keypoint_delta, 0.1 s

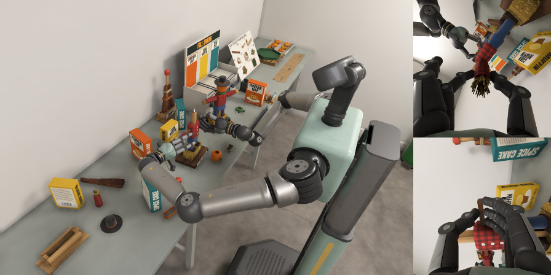R 30 887 1224, -90 2 43, 0 100 -3, 4, tips 0 -13 144, 23 9 146, 0 9 146, -23 9 145. L -72 881 1040, 50 10 86, -76 52 39, 24, tips 0 21 144, 23 -78 145, 0 -20 146, -23 -87 142. Base. Camera 1095, 4 63 77, 100 -6 0

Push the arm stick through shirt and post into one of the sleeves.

R500500500500504500500495500t500515493i500492497m500491496r500491496 L502500504512492495489508506t500486495i500500500m500521492r500498498 B500500500
